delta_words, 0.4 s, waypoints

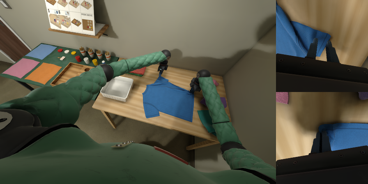R 477 799 531, 0 100 0, -5 0 -100, 3. L 214 762 703, 0 100 -3, 45 3 89, 23. Base. Camera 1602, 0 84 55, 100 0 0

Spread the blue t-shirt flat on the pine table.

R right 0 close 3 L right 23 down 12 away 9 tipaway 2 cw 8 B500500500
